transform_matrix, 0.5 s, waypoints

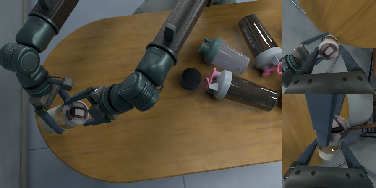R 901 96 103, 11 35 -93, 90 35 24, 73. L 871 134 154, 40 -57 -72, 14 81 -57, 67. Camera 943 400 868, -28 -21 -93, -60 80 0
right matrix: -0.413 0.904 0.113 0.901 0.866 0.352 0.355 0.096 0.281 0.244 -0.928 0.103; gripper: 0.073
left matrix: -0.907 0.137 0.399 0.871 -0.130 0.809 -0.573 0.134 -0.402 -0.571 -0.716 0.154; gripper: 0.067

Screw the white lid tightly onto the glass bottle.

right matrix: -0.409 0.906 0.108 0.900 0.867 0.349 0.355 0.097 0.284 0.239 -0.929 0.103; gripper: 0.063
left matrix: -0.538 0.741 0.401 0.874 0.504 0.665 -0.552 0.134 -0.676 -0.095 -0.731 0.150; gripper: 0.057
